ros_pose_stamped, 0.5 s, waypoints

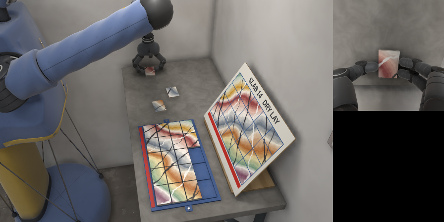R 574 265 849, 0 0 -100, -100 -3 0, 47, tips 0 -36 158, 15 34 160, -15 34 160. Base. Camera 539 -1137 1810, 6 74 -66, 100 -10 -1
pose: {position: {x: 0.5737, y: 0.2649, z: 0.8486}, orientation: {x: -0.718, y: 0.696, z: 0.001, w: 0.002}}
gripper: {position: 0.0472}
thumb: {thumb_x: 0.0000, thumb_y: -0.0356, thumb_z: 0.1584}
index: {index_x: 0.0152, index_y: 0.0341, index_z: 0.1603}
middle: {middle_x: -0.0152, middle_y: 0.0342, middle_z: 0.1604}
base: {forward: 0.0000, left: 0.0000, turn_left: 0.000}

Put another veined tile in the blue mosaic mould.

pose: {position: {x: 0.5742, y: 0.2646, z: 0.8553}, orientation: {x: -0.718, y: 0.696, z: 0.002, w: 0.002}}
gripper: {position: 0.0266}
thumb: {thumb_x: 0.0000, thumb_y: -0.0242, thumb_z: 0.1549}
index: {index_x: 0.0152, index_y: 0.0252, index_z: 0.1575}
middle: {middle_x: -0.0152, middle_y: 0.0242, middle_z: 0.1583}
